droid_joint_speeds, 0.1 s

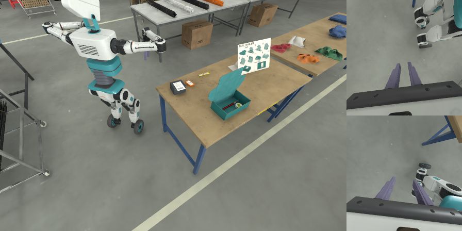R joints 102 79 -99 128 -81 85 -42, 339 -292 926, 0 14 -99, -100 -1 0, 62. L joints 124 78 -123 128 -79 80 -42, 338 294 926, 0 -14 -99, -100 0 0, 26. Torso joints 338. Base. Camera -956 -965 1721, 60 18 -78, 28 -96 -1

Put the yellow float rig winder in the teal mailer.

[0.00, 0.02, 0.00, 0.00, 0.00, 0.00, -0.02, 0.52, 0.01, -0.01, 0.01, 0.01, 0.00, 0.00, 0.03, 0.80, 0.000, 0.307, -0.008, -0.36]
